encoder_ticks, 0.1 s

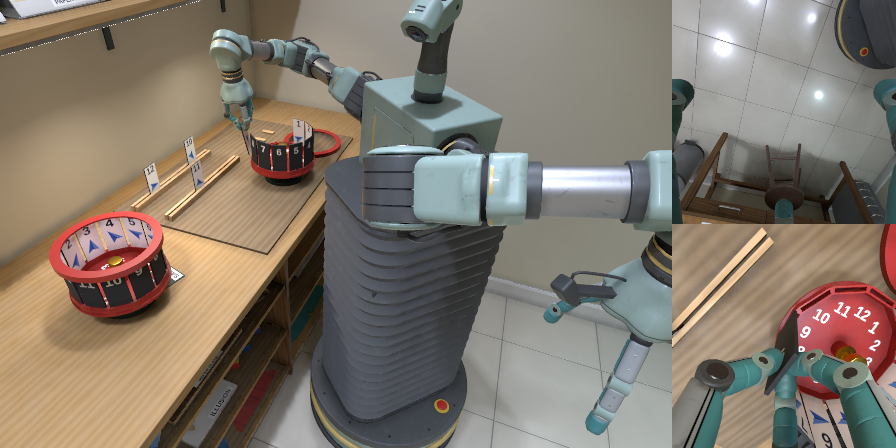R joints 123 90 -107 114 -144 147 -8, 300 -514 190, -12 -7 -99, -89 45 7, 1, tips 0 -9 147, 5 5 145, -7 5 145. L joints 116 22 59 103 -72 -129 2, 165 587 339, 0 0 -100, 0 -100 0, 142, tips 0 82 147, 71 -41 147, -71 -41 147. Torso joints 320. Base. Camera 587 713 759, -36 -71 -61, -90 43 3
3447,3073,831,3346,412,3722,1954,1,0,-9,147,5,5,145,-7,5,145,3363,2300,2724,3216,1233,577,2070,142,0,82,147,71,-41,147,-71,-41,147,320,0,0,2048

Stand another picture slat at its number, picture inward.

3454,3108,845,3399,416,3696,1978,4,0,9,137,-5,-11,135,4,-9,135,3363,2300,2723,3216,1233,577,2070,142,0,82,147,71,-41,147,-71,-41,147,320,0,0,2048
